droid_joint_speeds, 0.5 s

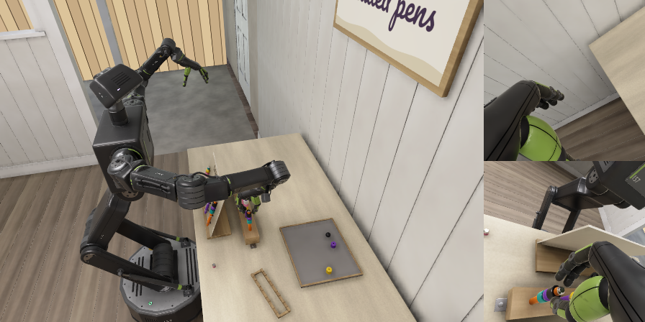R joints 105 46 -115 66 -48 108 47, 454 -332 154, 0 1 -100, -88 47 0, 22, tips 15 28 124, 24 65 125, 7 65 125, -10 40 66, -22 40 59. L joints 90 93 -44 116 -88 99 -151, 339 431 347, 0 0 -100, -99 -10 0, 96, tips 15 12 123, 21 -106 124, 4 -106 125, -13 -107 122, -28 -104 102. Torso joints 415. Base. Camera 311 -1145 1035, 12 78 -62, 98 -19 -5

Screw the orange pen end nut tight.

[0.15, -0.20, -0.17, 0.43, -0.71, 0.16, -1.46, 0.78, 0.000, 0.000, 0.000, 0.000, 0.000, 0.000, 0.000, 0.000, 0.000, 0.000, 0.000, 0.000, 0.000, -0.002, 0.002, 0.00, 0.00, 0.00, 0.00, 0.00, 0.00, 0.00, 0.00, 0.000, 0.000, 0.000, 0.000, 0.000, 0.000, 0.000, 0.000, 0.000, 0.000, 0.000, 0.000, 0.000, 0.000, 0.000, 0.001, 0.000, 0.000, 0.000]
